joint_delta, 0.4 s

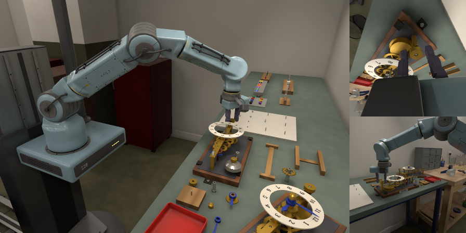R joints -12 52 28 68 -47 77 -125, 636 278 90, 0 -1 -100, 59 81 0, 34. Torso joints 532. Base. Camera 781 -530 461, -39 83 -41, 91 42 0

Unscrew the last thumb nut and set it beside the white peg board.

R446483408503587478948500
